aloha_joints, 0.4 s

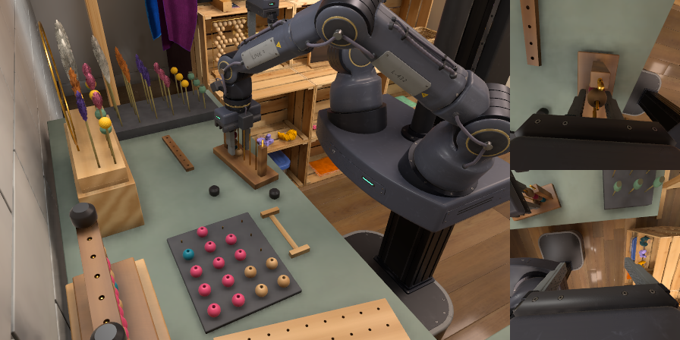R joints 15 -19 -13 116 -23 74 -23, 230 -403 252, 1 0 -100, 0 -100 0, 110. L joints -42 69 13 73 -31 58 -12, 395 -204 48, 1 0 -100, -99 -17 -1, 34. Torso joints 481. Base. Camera 737 580 612, -36 -72 -60, -90 44 1
[-0.730, 1.211, 0.224, 1.269, -0.533, 1.014, -0.204, 0.31, 0.268, -0.339, -0.223, 2.031, -0.398, 1.287, -0.404, 1.00, 0.481, 0.000, 0.000, 0.000]

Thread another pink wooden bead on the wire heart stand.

[-0.734, 1.105, 0.247, 1.282, -0.504, 1.106, -0.223, 0.31, 0.268, -0.340, -0.223, 2.031, -0.398, 1.287, -0.403, 1.00, 0.481, 0.000, 0.000, 0.000]
